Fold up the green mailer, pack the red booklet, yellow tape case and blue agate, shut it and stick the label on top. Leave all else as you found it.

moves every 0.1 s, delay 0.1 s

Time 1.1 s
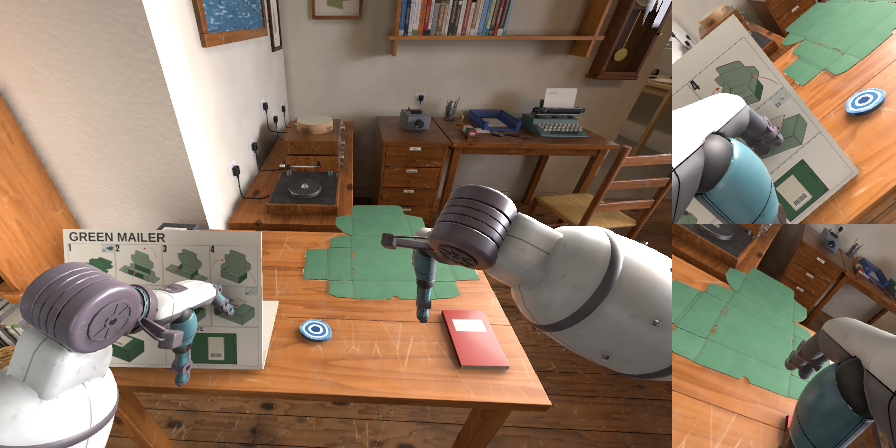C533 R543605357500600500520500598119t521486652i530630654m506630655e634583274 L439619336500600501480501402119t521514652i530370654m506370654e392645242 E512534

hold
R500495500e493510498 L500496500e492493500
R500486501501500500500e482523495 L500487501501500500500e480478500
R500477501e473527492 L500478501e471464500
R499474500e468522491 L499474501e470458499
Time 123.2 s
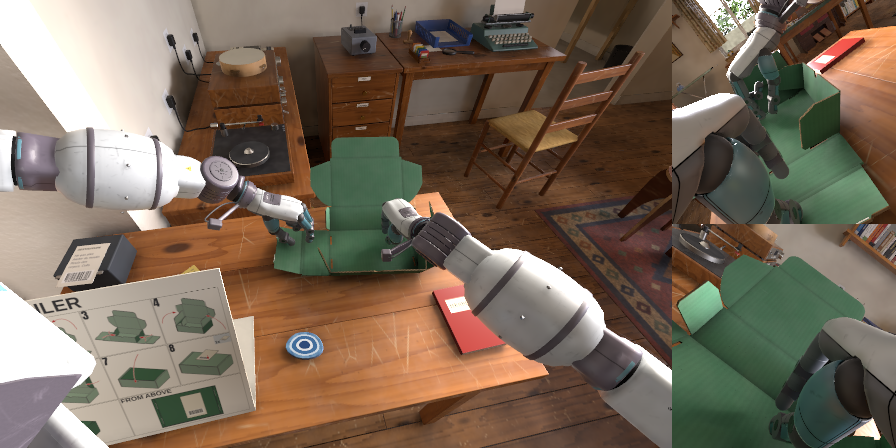C547 R537653381495596529481471594000t521544653i524572655m508554593e618607251 L477651374526597501403526498014t521466653i523418655m509445593e358548324 E529548

R500517499 L501516500
R498517499500501500500 L499513501500501500500
R496517499499502500500 L497513503500502500500
R492515499499504500500t501494502e491513498 L493512506500504499500
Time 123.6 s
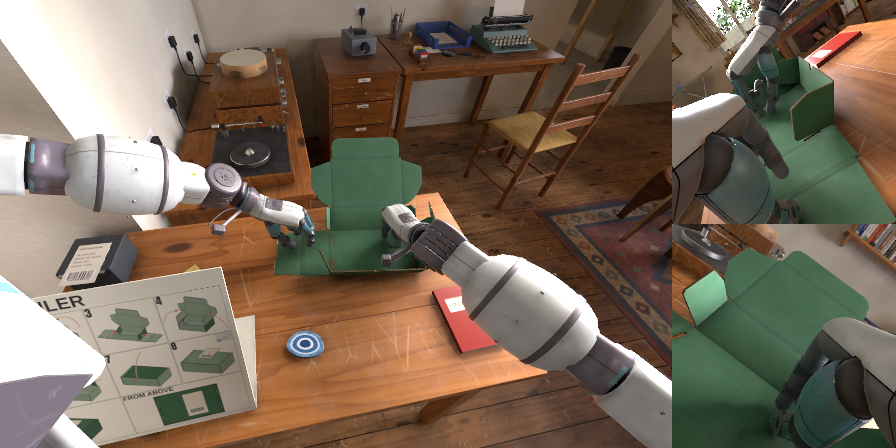C547 R536656381495595529482470594000t519550651i524572655m508554593e617609252 L477655376525597501403525499011t520463652i523418655m509445593e359549327 E529548

R487514497500507500500t503492503e486517497 L489511509499506499500t501505502
R482514495500508500500t505490504e481522496 L485510511499508499500t499509502
R479513493500509501500t508487505e478523496 L483508512500509499500t497514503
R479512492499509500500t509483506 L482507512500509499500t495517504
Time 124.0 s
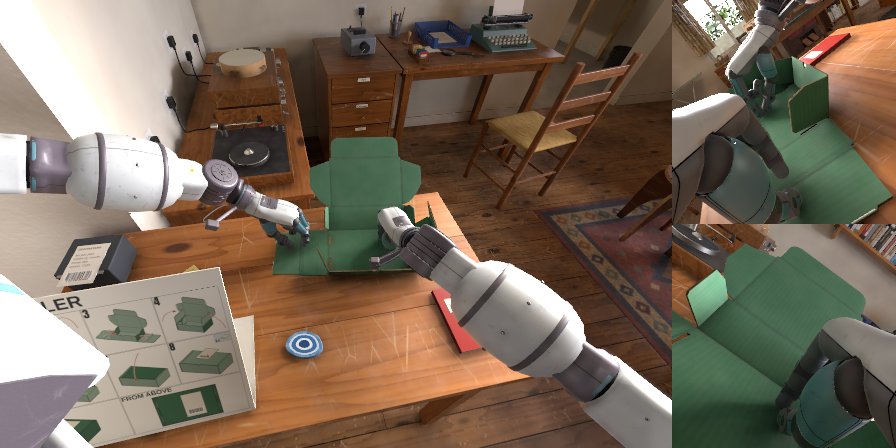C547 R532656379497595530490470595000t516555650i524572655m508554593e611615251 L472655377526597498404526507003t526455650i523418655m509445593e359550327 E529549

R480512491499509500500t510480506 L482507512500509500500t494521504
R480512491499508500500t510477506 L484507511500508500500t493523504
R483512492499507500500t510476506 L485508510500507500500t493524504
R486512494499506500500t510473507 L488508508500506500500t493525504
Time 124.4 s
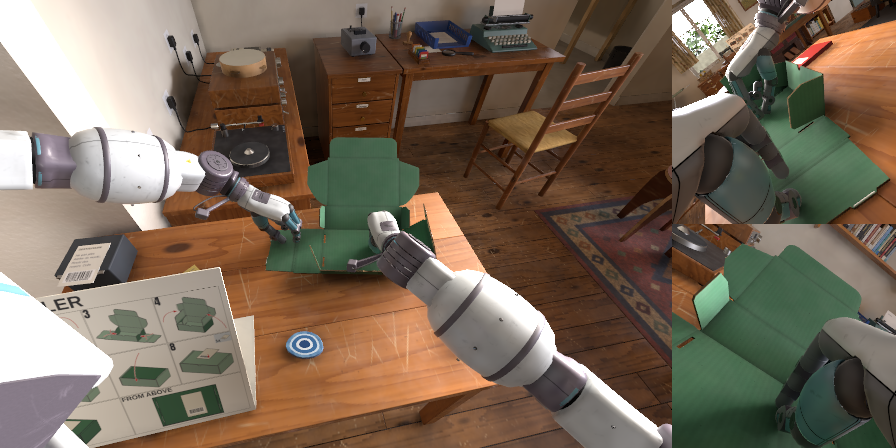C547 R525656375500595530501470595000t519555650i524572655m508554593e604621250 L466655381526596495405526517005t524457651i523418655m509445593e360551328 E529549

R490513496t510473506 L491509506t493526504
R493513498499502500500t508472506 L494503505500502501500t494526503
Rt506471506 L496493503t495527503
Rt506470506 L497480503500501500500t496525502
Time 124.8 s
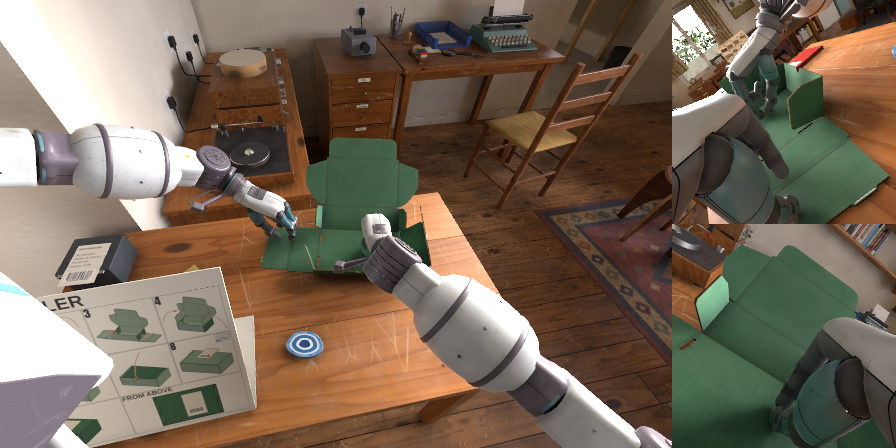C547 R523656374501595531505469595000t523552651i524572655m508554593e602623250 L464654382525597494406525522015t520467654i523418655m509445593e360550328 E529548

Rt505469506 L498468502
R496515498t506468505 L499461502t502496500
Rt506468505 L500463501t504484499
Rt506467505 L500473502t504482499
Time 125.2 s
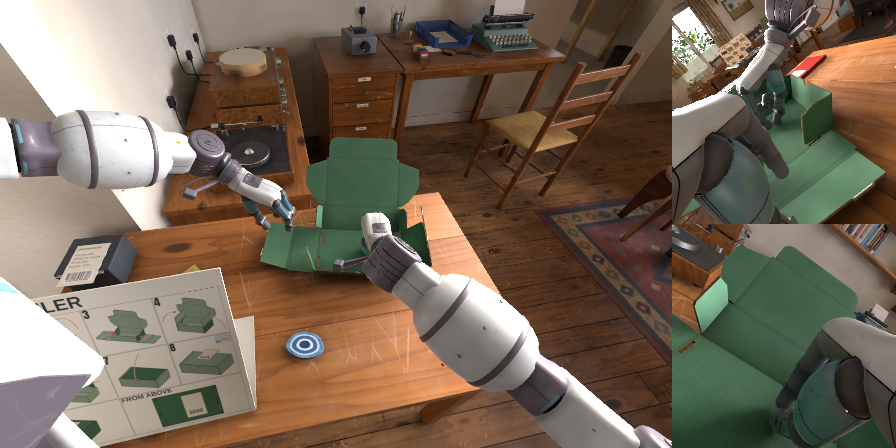C547 R523655374502595531505469595000t522550652i524572655m508554593e602622250 L463641382525597495406525522031t518483655i523418655m509445593e356546323 E529549

Rt505466505 L500488501
Rt505465504 Lt502494499
Rt505464504
Rt505463504 L500501502
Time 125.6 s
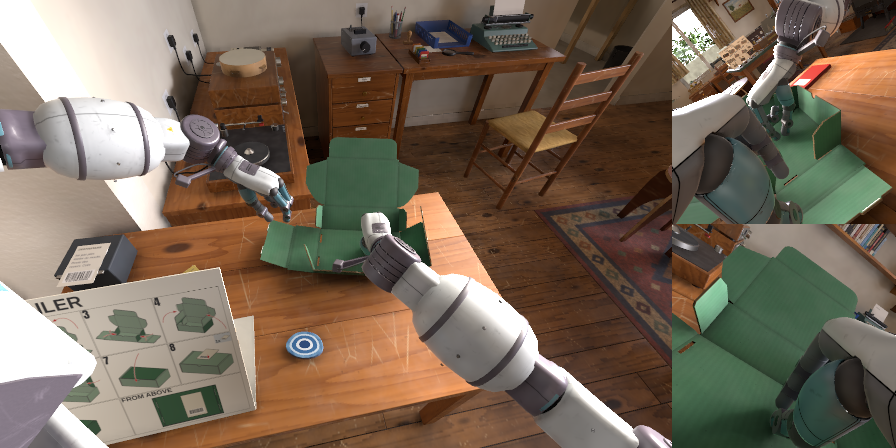C547 R523655374501595531505469595000t522548652i524572655m508554593e602622250 L463636382525597494406526522015t521467654i523418655m509445593e355545323 E529548

hold
hold
Rt504466504
R499516497498500501500 L502501498500499499500t500504500i500496500
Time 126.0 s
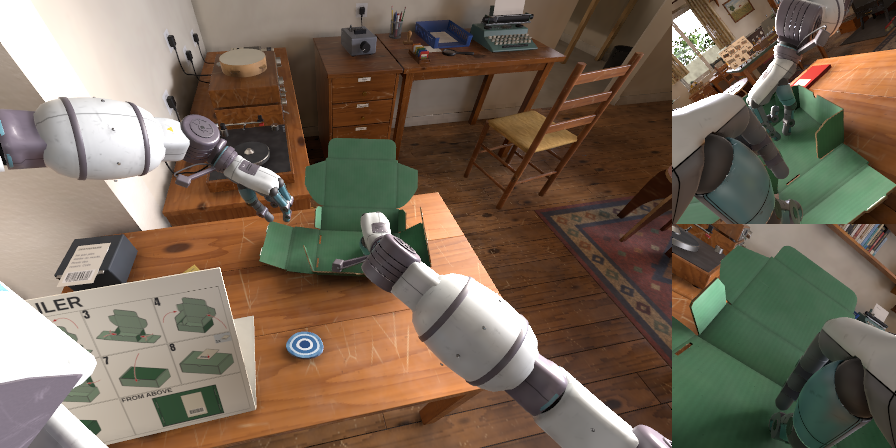C547 R523655374501595530505469595000t523546652i524572655m508554593e602622250 L463636382525597494406526522014t522466653i523418655m509445593e355545323 E529548

R499516497499500503500 L505500491500498497500t500507500i499493500
R500516497499501506500 L510499481499497494500t500508500i499492500
R500517496499501507500t503467505 L514498473499496492500t500506500
R500517496499500506500 L517498466498495490500
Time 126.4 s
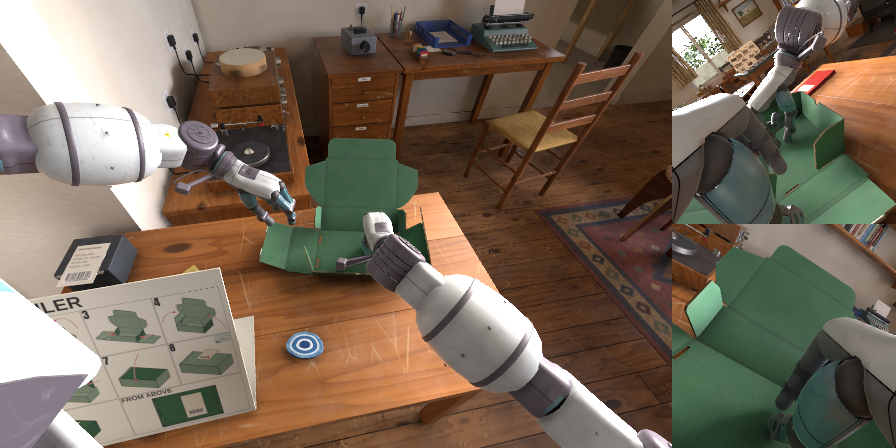C547 R523655374495595530508470595000t523545652i524572655m508554593e603623248 L467635375532595495407532518026t521474653i522410655m509445593e353544319 E529548

R500516496499500506500t502468505 L518498462498494489500
R500517496499500506500 L519498460498494488500
R500517496499500506500t501468503 L520498460498494488500
R500517497499500506500e503504490 L520501464498495488500
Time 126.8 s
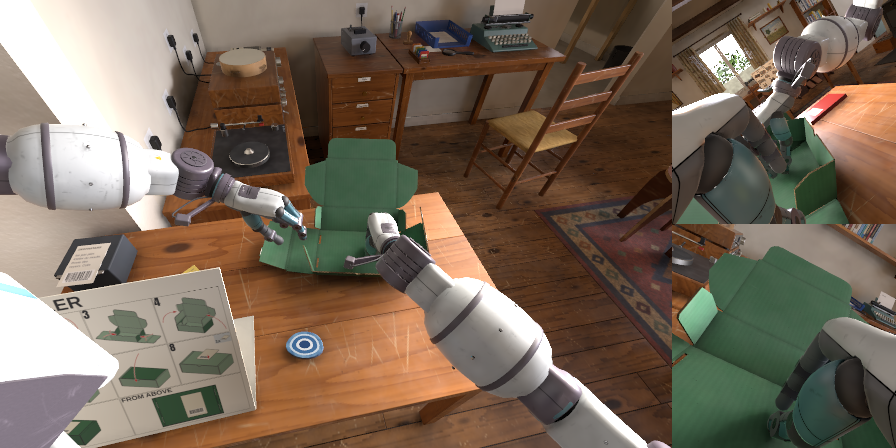C547 R524655374487594531510470595000t523546653i524572655m508554593e605624245 L476633359546589496412546510028t521475653i522409655m509445593e348543313 E529549

R500517497499500507500t500468503 L518506471498495487500
R500516498499500506500 L513514486499496488500
Rt499468504 L507523503499498490500
L505524517
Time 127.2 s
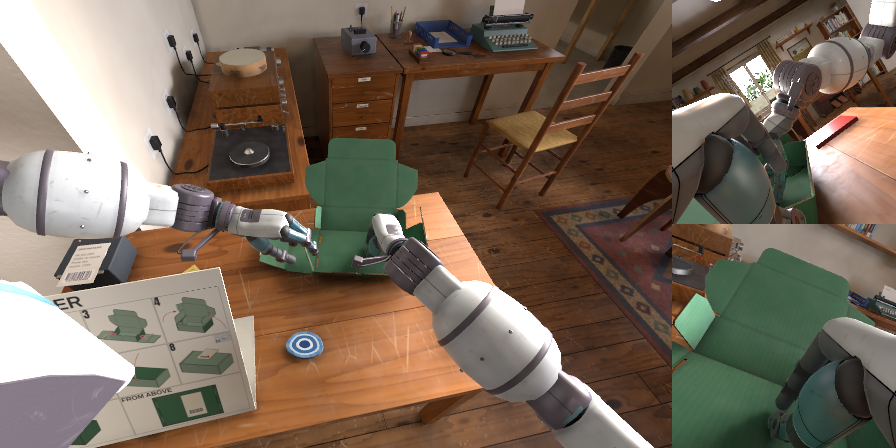C547 R524655374480593531512471595000t524546652i524572655m508554593e606623244 L482637352559580497420559505028t521475653i522409655m509445593e349545314 E529548

L509519524500500500500e515512519
R498516497t498468504 L515510524500500503500e515507519
Rt498469504 L520505522
L522503517
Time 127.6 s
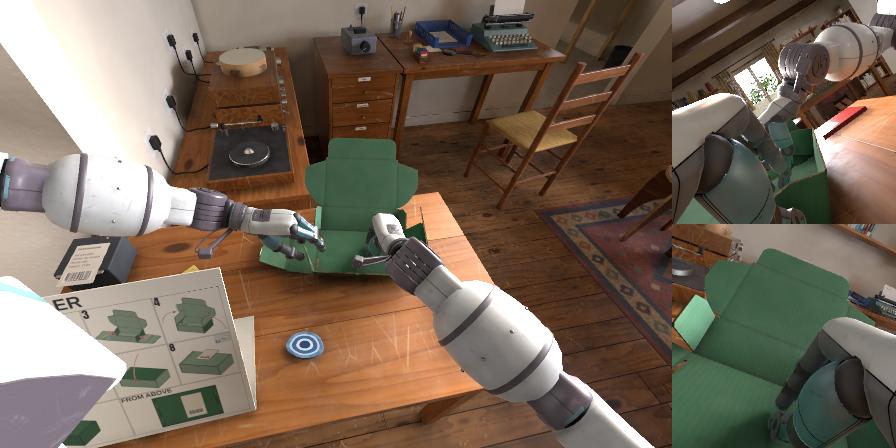C547 R524655374480593531512471595000t523546652i524572655m508554593e606623243 L487642361559581497419559505028t521475653i522409655m509445593e355550322 E529549

L525503513
Rt497469504 L528503507
L529505501
L527507495
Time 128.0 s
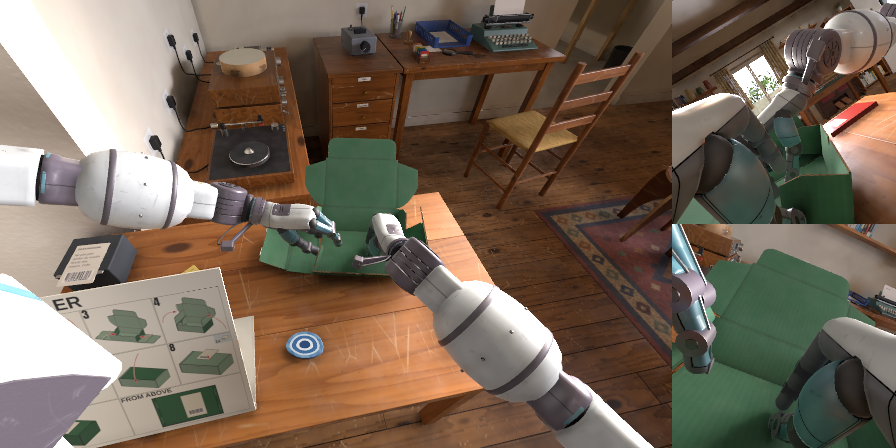C547 R524655374480593531512471595000t522546652i524572655m508554593e606623243 L497643364559581497419559505028t521476653i522409655m509445593e362554328 E529548

L524508489
L519508487
Rt497470504 L514507486
L509506488
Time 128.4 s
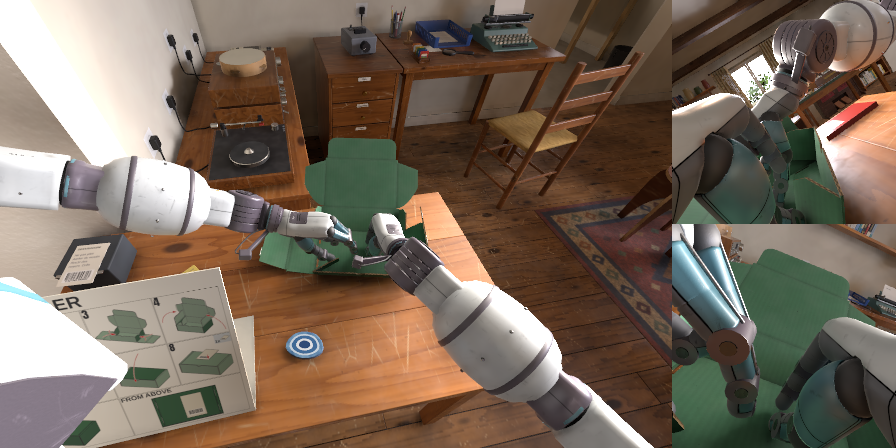C547 R524655374480593531512471595000t522546652i524572655m508554593e606623243 L505646359559581497419559505028t521476653i522409655m509445593e365557330 E529548

L505505490
Rt496470504 L502498495
L499488499t500499500
L495477501
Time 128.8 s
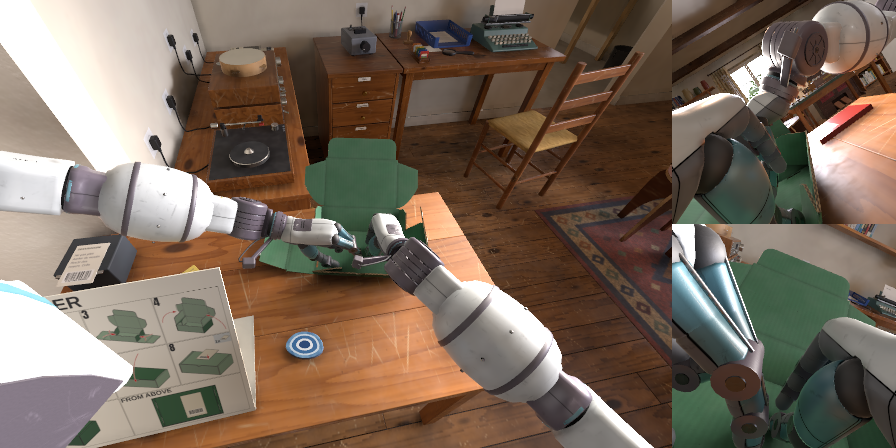C547 R524655374480593531511471595000t522546652i524572655m508554593e606623243 L506645356559581497419559505028t521476653i522409655m509445593e364557330 E529548

L493469498
L492467495
L492468493t501500500
L484477499500500502500
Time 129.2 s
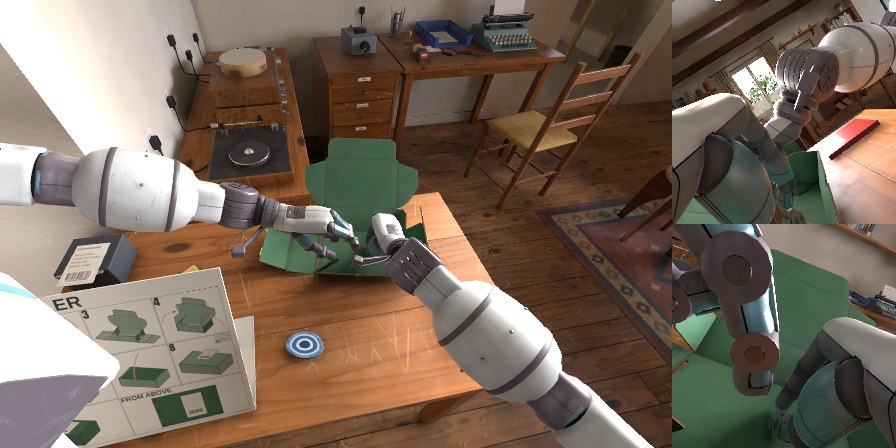C547 R524655374480593531511471595000t522546652i524572655m508554593e606624243 L503632354558581497419559505028t521475653i522409655m509445593e359550325 E529548

L471488511500500505500
L459498522500500508500
Rt496470504 L455502525500500510500
L455503524500500510500
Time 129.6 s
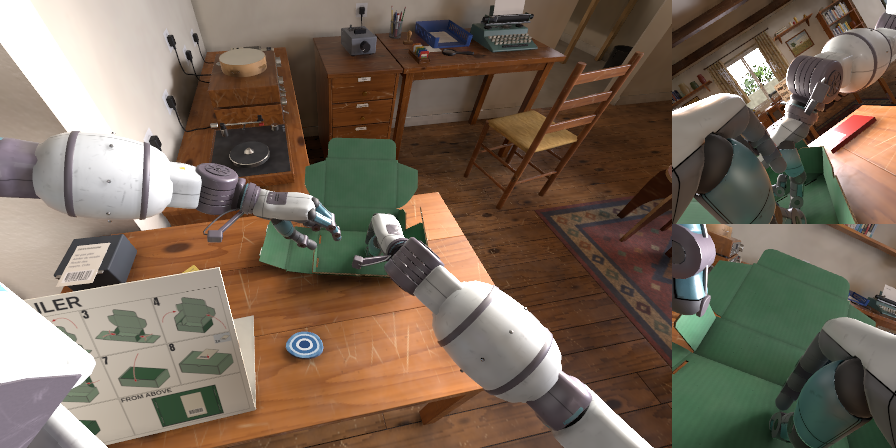C547 R524655374480593531512471595000t522546652i524572655m508554593e606624243 L489629360551586498414551505028t522475653i522409655m509445593e352544318 E529548

L455503524500500510500
L455507523499500508500
L456512522499500506500
L459519520
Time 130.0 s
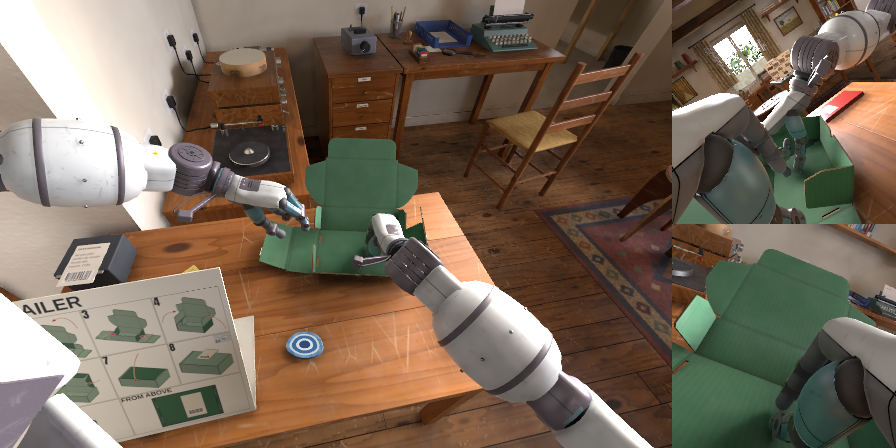C547 R524655374480593531512471595000t522546652i524572655m508554593e606624243 L470631368541591498409541504028t522475653i522409655m509445593e348541313 E529548

L463522517500500500500
L469523513500500499500
Rt497471504 L474520510500500498500
L480516508500500498500
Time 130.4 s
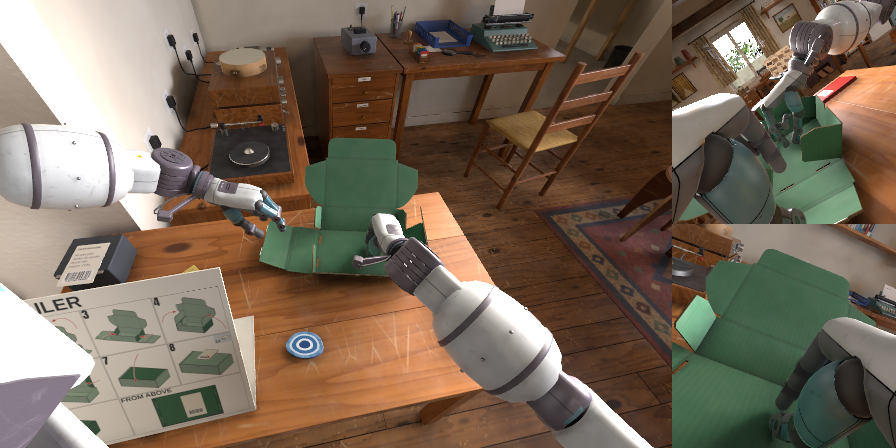C547 R524655374480593531511471595000t522546652i524572655m508554593e606624243 L457639373542591498410542505028t522475653i522409655m509445593e347541312 E529548

L485513506
L491509504
L496505503500500500500
hold
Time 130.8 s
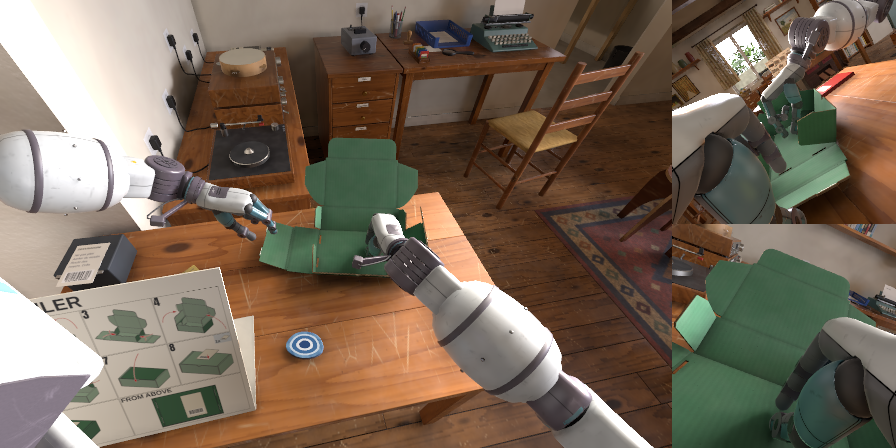C547 R524655374480593531512471595000t522546652i524572655m508554593e606624243 L453643375544590498410544505028t522475653i522409655m509445593e347542312 E529549

hold
L501501501
Rt496471504 L501503501
L505513500500500499500
L509523499500499498500
L513525498499499498500
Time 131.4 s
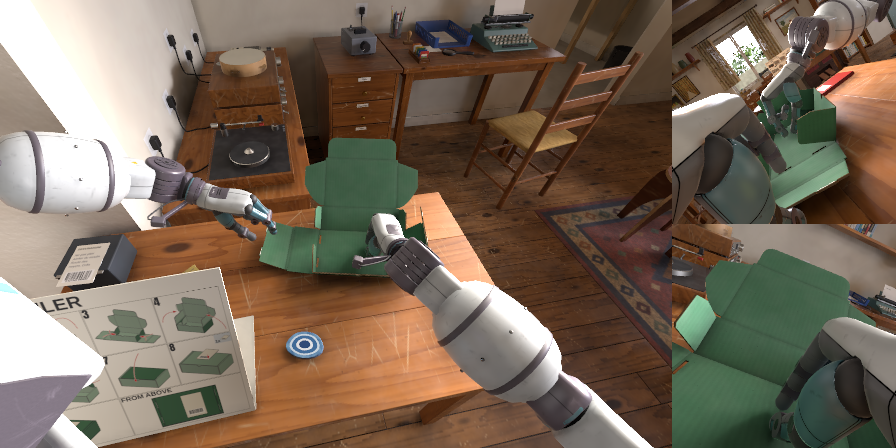C547 R524655374480593531512471595000t522547652i524572655m508554593e606624244 L454646375545589498411545505028t522475653i522409655m509445593e349544314 E529548

L515519499499500498500
L522510500
L527505500
L530502500
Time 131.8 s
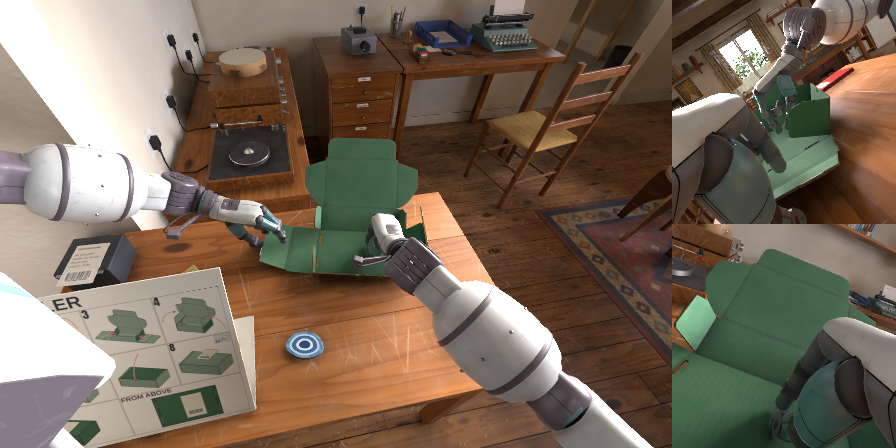C547 R524655374480593531512471595000t522547652i524572655m508554593e606624243 L461652374547588497412547504028t522475653i522409655m509445593e353547319 E529549

L528500500
L523492501
L517484501
L513479501
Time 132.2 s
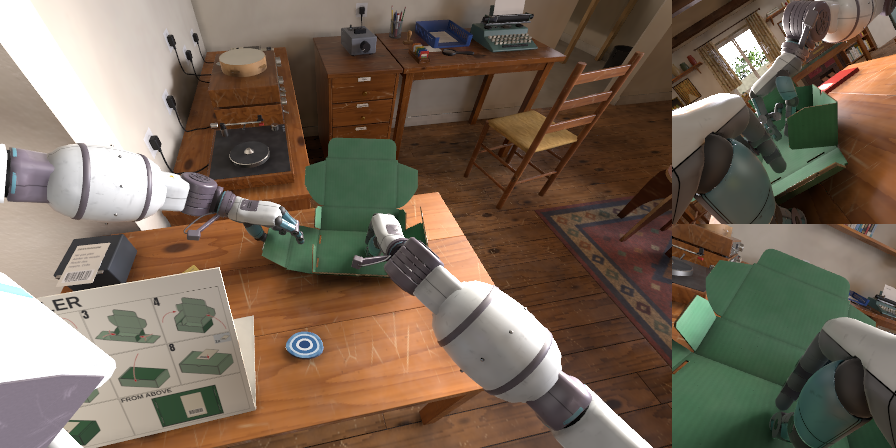C547 R524655374480593531512471595000t522546652i524572655m508554593e606623243 L471650374547588498412547504028t522475653i522409655m509445593e355548322 E529549

L513478500
L515479501
L518482500t499500500
Rt496471504 L520484500
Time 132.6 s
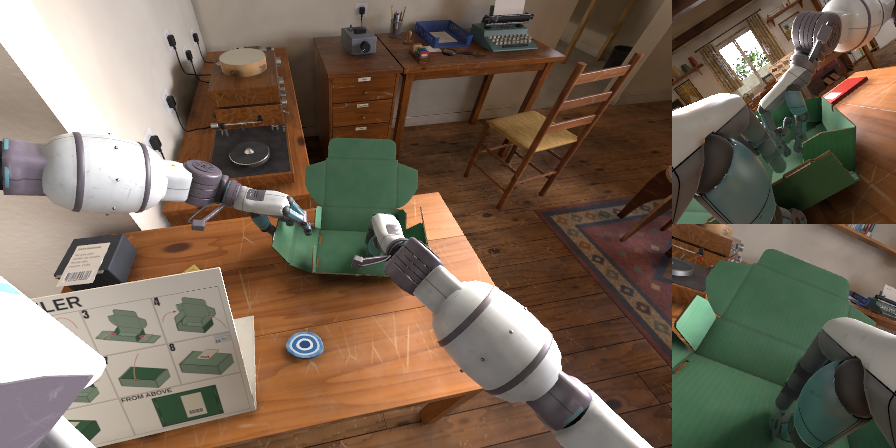C547 R524655374480593531511471595000t522547652i524572655m508554593e606624243 L477641373546589498412547504029t522476653i522409655m509445593e355546321 E529548

L521486500
L521489501t500497500
L522491501t500496500
L521493501t500495500m499501500
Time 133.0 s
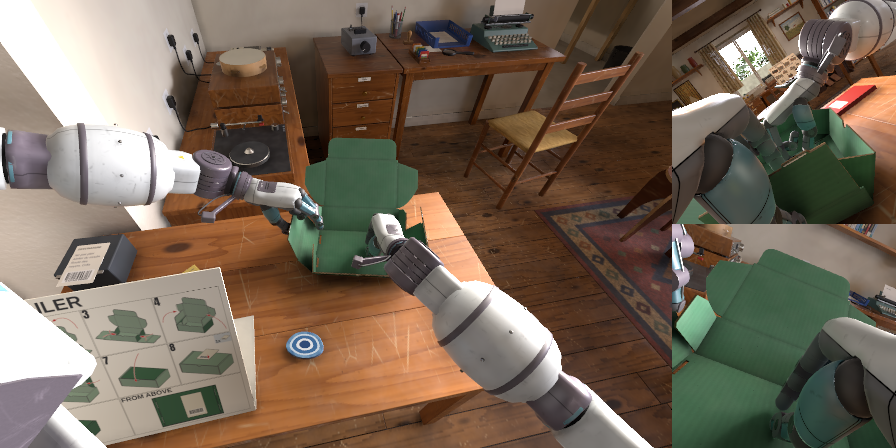C547 R524655374480593531511471595000t521547652i524572655m508554593e606624243 L485635373546589498411546504032t521479654i522409655m509445593e357546324 E529548

Rt496470504 L515496501t500494499e506499507
L496498502t500493499e497497497
L475500503t500492499e488493487
L457501503500499499500
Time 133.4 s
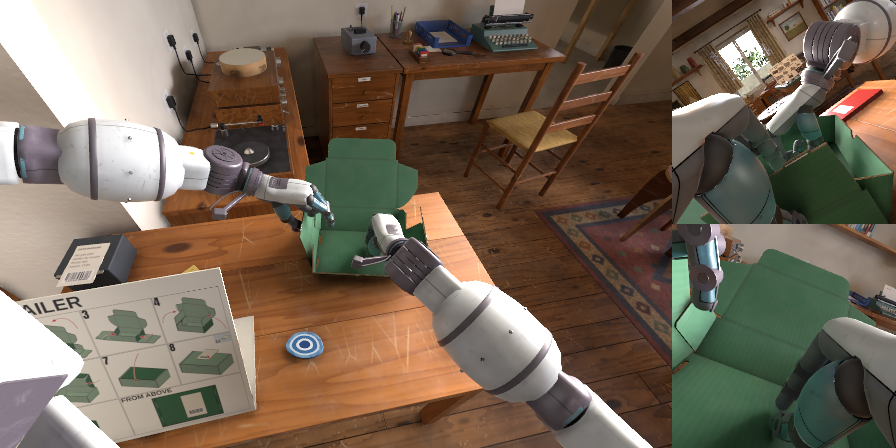C547 R524655374480593531512471595000t522546652i524572655m508554593e606624243 L487634373546589498411546504029t522477653i522409655m508446593e356545323 E529549

L451499503
L451489503
L459477506500501501500t500502500
L481469519500501505500t500503500
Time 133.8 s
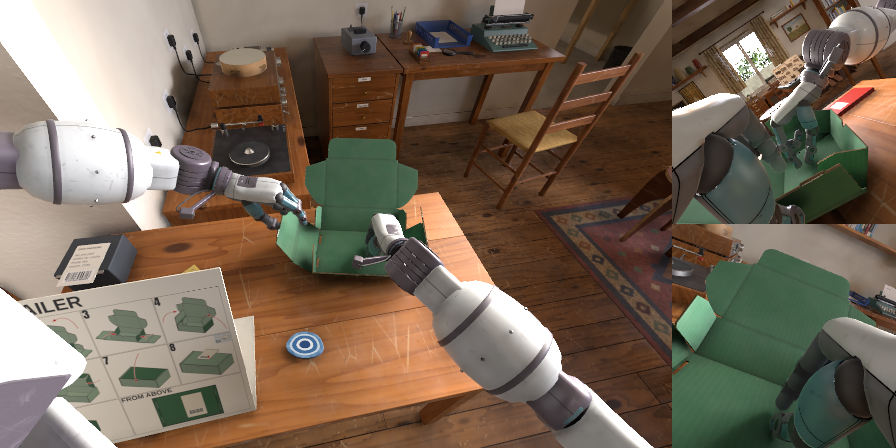C547 R524655374480593531511471595000t521546652i524572655m508554593e606623243 L469630374547588499412547504024t522472653i522409655m508446593e348541312 E529548

L505470531499500509500t500503500
L528478539499500512500t500502500
Rt496470504 L537490537500500513500
L541506527501500512500
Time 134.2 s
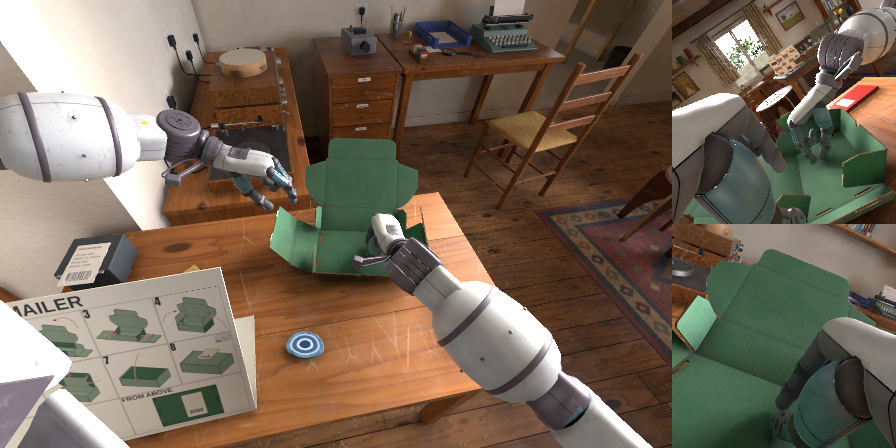C547 R524655374480593531511471595000t521547652i524572655m508554593e606624244 L471620385536593498407536504027t521475653i522409655m508446593e353541320 E529548

L540518518502500511500e531501536
L535524510502500509500e529501531
L530520508502500508500
L522517505501499506500
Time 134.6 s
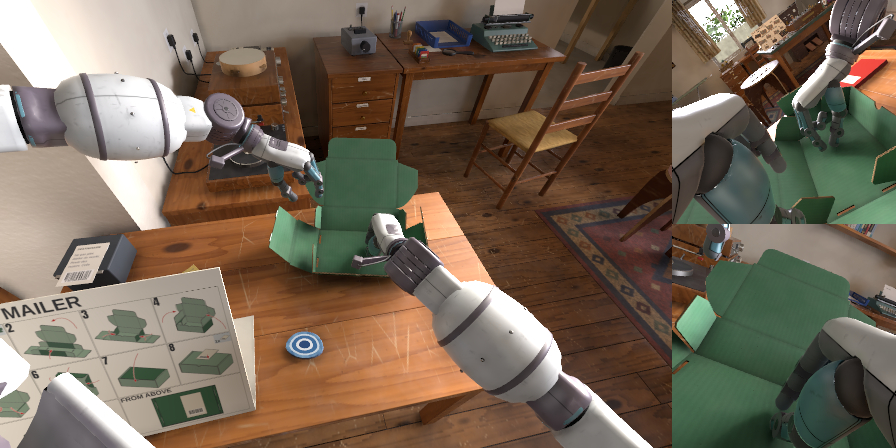C547 R524655374480593531512471595000t521547653i524572655m508554593e606623243 L485626392523597500403523505027t521475653i522409655m508446593e365542333 E529548

Rt495471503 L516513504501500504500
L508507503501500502500
hold
hold
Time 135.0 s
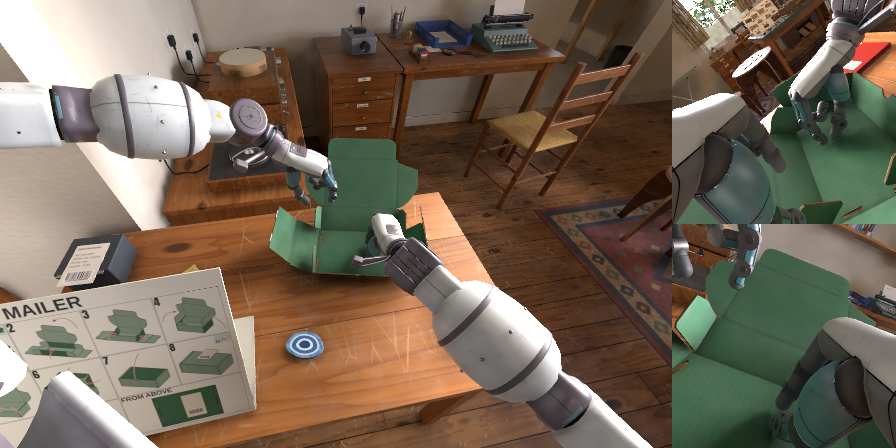C547 R524655374480593531512471595000t521546652i524572655m508554593e606624243 L490630393518598501402518505027t521475653i522409655m508446593e369543337 E529548

L500502501
hold
L501502501
hold
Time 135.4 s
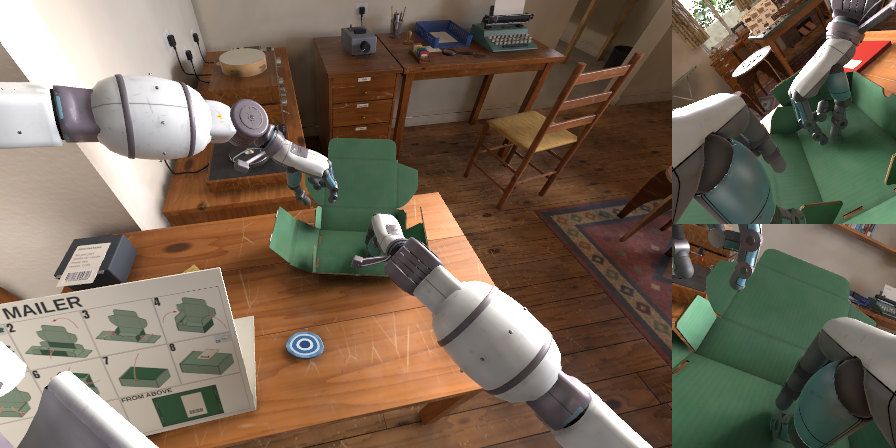C547 R524655374480593531511471595000t521546652i524572655m508554593e606624243 L490631393518598501402518505027t521475653i522409655m508446593e369543337 E529549

hold
Rt496470504
hold
L501502501
Rt496471504
hold
Rt496472504 L499507502t500497501i500505500
L498517502500501500500t500495500i501506500
L498525502t500495500i501506500
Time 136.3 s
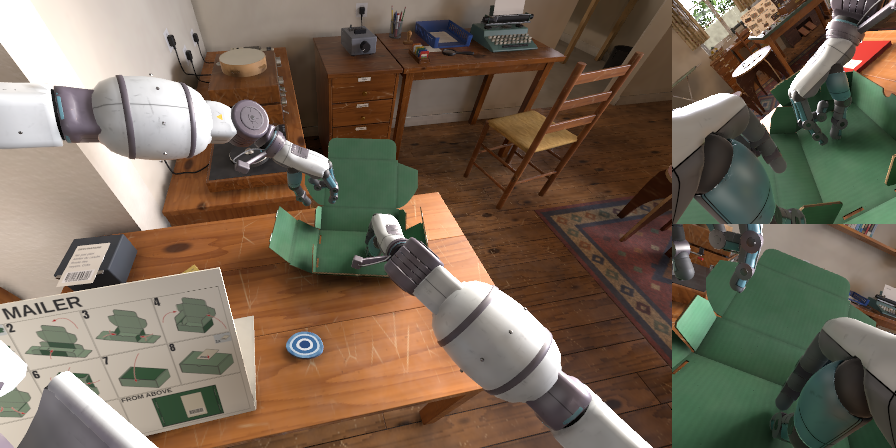C547 R524655374480593531512471595000t521547652i524572655m508554593e606624244 L490632393518598501402518505025t521474653i522411655m508446593e370544337 E529549

Rt496473504 L499526503t500495500i501506500
L500522502t500496500i500506500
L501517501t500496500i500506500m501499500
L501512501t499496500i500506500
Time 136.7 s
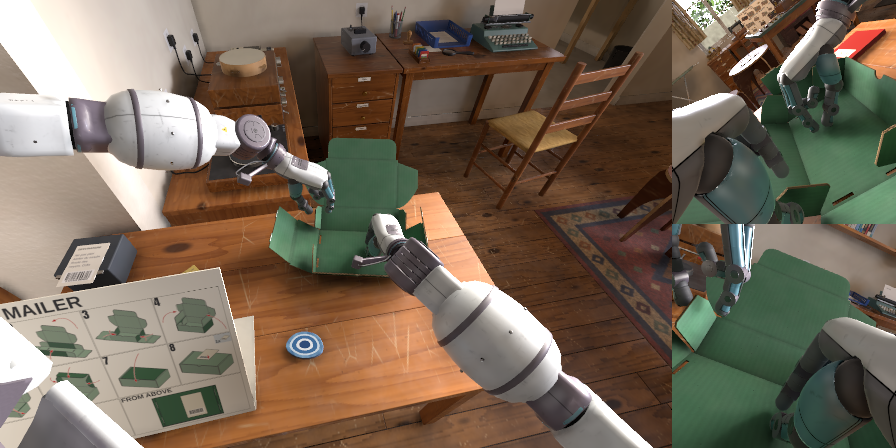C547 R524655374480593531511471595000t521547652i524572655m508554593e606624243 L489641393518598501402518506015t522468653i523419655m508446593e372547338 E529549

Rt496474505 Lt500496500i501506500
Lt500495500i501506500
Rt497474504 Lt500495500i501506500
Lt500495500i501506500
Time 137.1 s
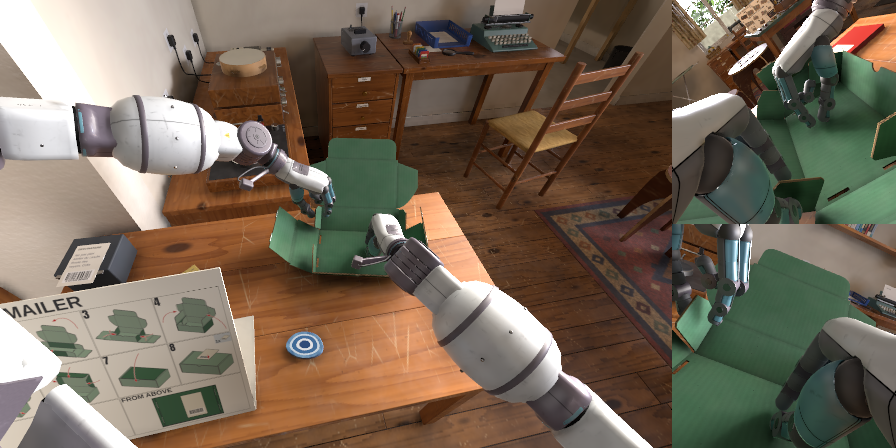C547 R524655374480593531511471595000t521547653i524572655m508554593e606624244 L490643393518598501402518506006t522463653i524426655m509445593e372548339 E529548

Lt500495500i501506500
Lt500495500i501506500
Rt496473504 Lt500495500
Lt500495500
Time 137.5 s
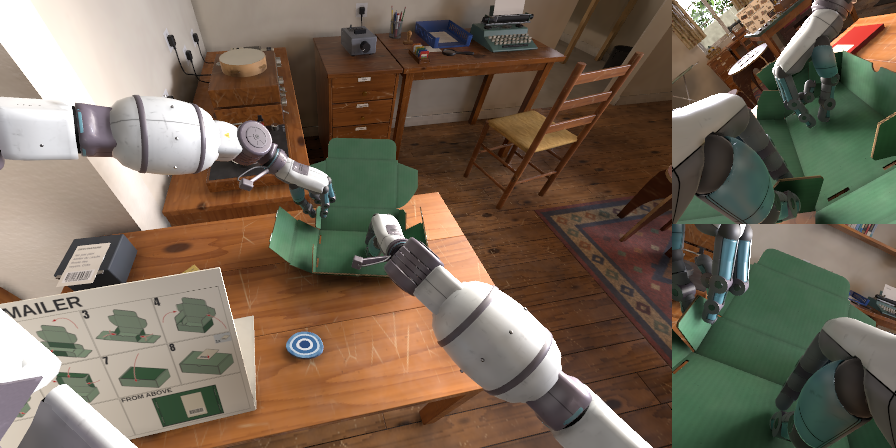C547 R524655374480593531512471595000t522547652i524572655m508554593e606624243 L490643393518598501402518506000t522457653i525433656m509445593e372548338 E529549

Rt496472504 L500502501t500494500
L500504499501500500500t500491497i501511496m500500499
L499505494505500500500t502482492i504522491m500501496
L499507487509500499500t503474488i505530486
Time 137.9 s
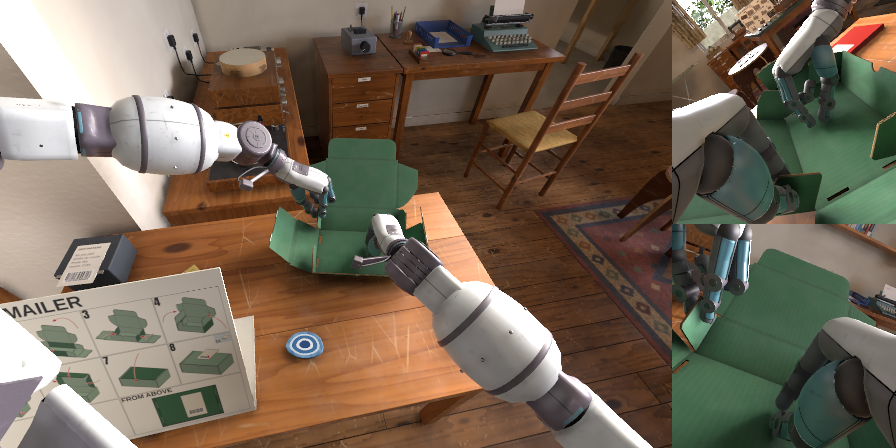C547 R524655374480593531512471595000t522547652i524572655m508554593e606624243 L490643392518598503402518506000t521453653i525435655m509445592e371547338 E529548

Rt496471504 L499508483512501498500i505528487m500500496
L498511480514501498500m500500496
L498513480515501497500m500500496
L499515481514501497500m500500496
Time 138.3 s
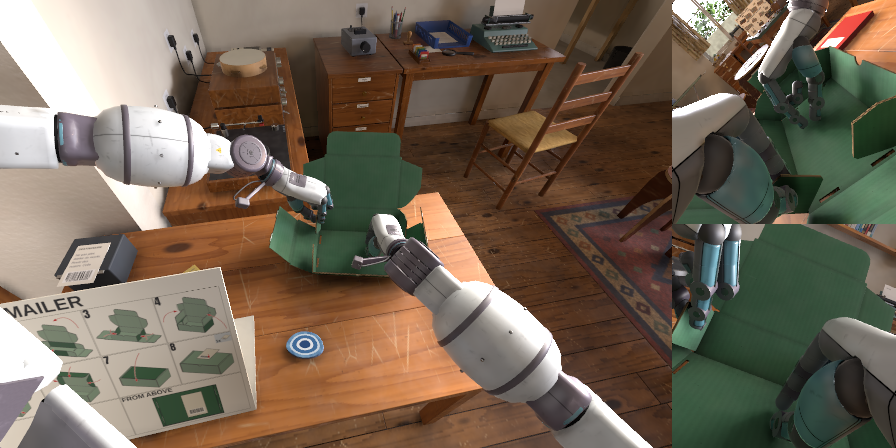C547 R524655374480593531511471595000t521547652i524572655m508554593e606624244 L489645387520596520402519510000t521452652i526436655m509446586e364546332 E529548

Rt496470504 L500515485512501497500
L500514490509501498500t504476491m500500496
L501512493506501499500
L501510496503501500500
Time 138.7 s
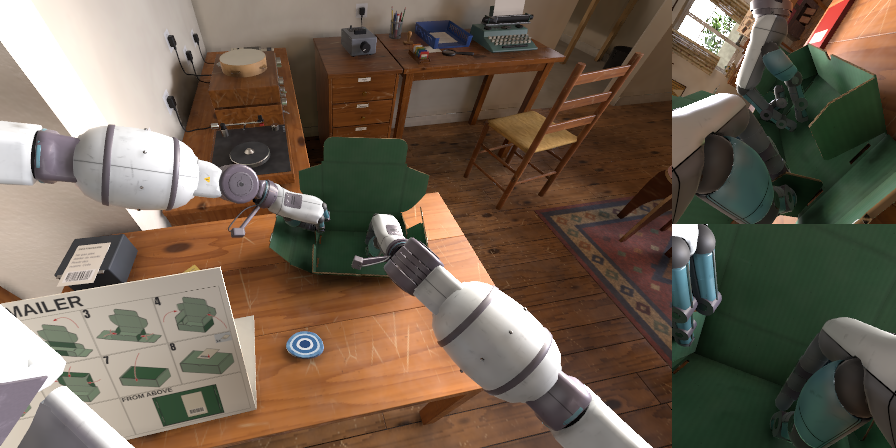C547 R524655374480593531511471595000t521547652i524572655m508554593e606624244 L488648382524590535403521514000t520452652i526436655m509446581e361546329 E529548

Rt496469504 Lm500499498
hold
L502506501
hold
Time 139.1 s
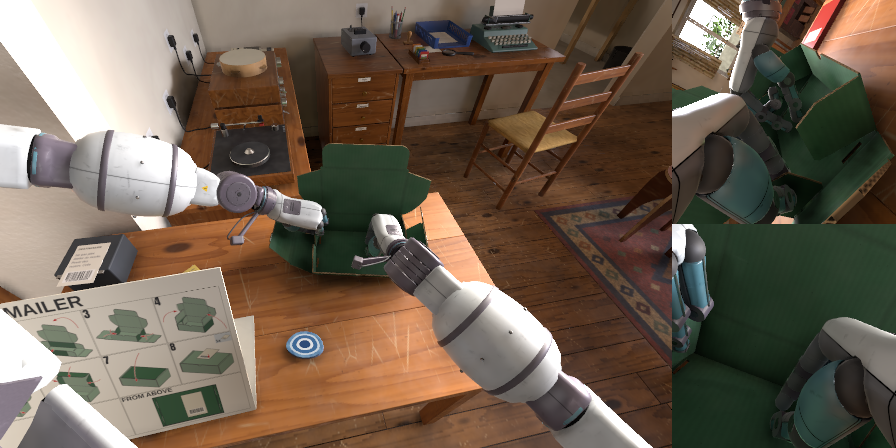C547 R524655374480593531511471595000t521547652i524572655m508554593e606624244 L488648381525589537403521515000t520452652i526436655m509445579e361546329 E529548

R500514499t496466503i500502499
R500504501t495462503i499505500 Lt506476491m500499499
R500490503t495457502i499509500
R500474501t496456499i499510500e506491508
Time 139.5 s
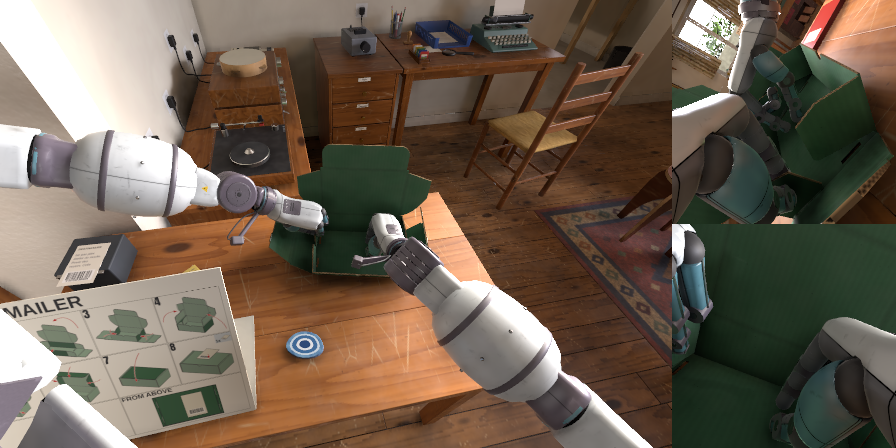C547 R524654374480593531512471595008t520536654i524575655m508554593e606623245 L488648380525590537403521515000t520452652i526436655m509444578e361546329 E529548

R501461498t498467496i499511500e510487510
R504450495501499500500t502502499i499511500e515482509
R509450491501498500500t504517501i499511500e519479505 L501505500500500500500
R517459489502492499500t504517501i499510500
